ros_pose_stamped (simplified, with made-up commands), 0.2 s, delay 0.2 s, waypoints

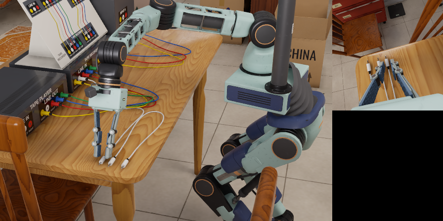R 264 655 791, -10 41 -91, 98 21 -1, 21. Base. Camera -494 1634 1571, 43 -77 -47, -88 -48 -1
pose: {position: {x: 0.2635, y: 0.6546, z: 0.7909}, orientation: {x: -0.613, y: -0.761, z: -0.131, w: 0.169}}
gripper: {position: 0.0212}
base: {forward: 0.0000, left: 0.0000, turn_left: 0.000}

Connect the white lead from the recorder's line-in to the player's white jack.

pose: {position: {x: 0.2633, y: 0.6556, z: 0.7822}, orientation: {x: -0.614, y: -0.759, z: -0.137, w: 0.167}}
base: {forward: 0.0000, left: -0.0002, turn_left: 0.000}
